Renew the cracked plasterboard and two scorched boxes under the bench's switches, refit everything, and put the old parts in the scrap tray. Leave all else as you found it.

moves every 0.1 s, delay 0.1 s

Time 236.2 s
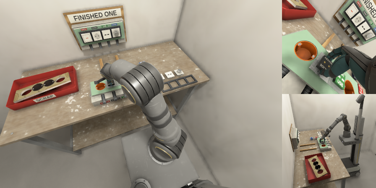C556 R449642371500600500467500594038t513514604i520564605m506564605e501555293

R501511501
R501513501
R501514501
R501514501500500499500
R501514501
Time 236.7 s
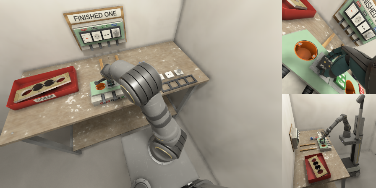C555 R448643371499600500467499594038t513513604i521563605m506564605e500555294

R501515501
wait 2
R502511500t503530491i498486497m499487496
R502508500t501511498i499495499m500495499
R502504500t500499500i500501500m500501500
R502501500t500499500
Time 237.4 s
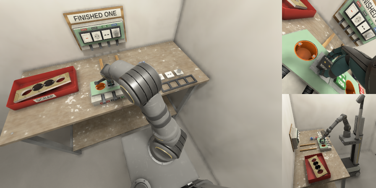C556 R448643371499600501467499594038t513513604i520563605m506564604e500555294

R502500500t500498500i500502500m500502500
R502497501t500498500i500502500m500502500
R503485502t500494500i500505500m500505500
R508473505t500492500i500509500m500509500
R522471514t500495500i499506500m500507501
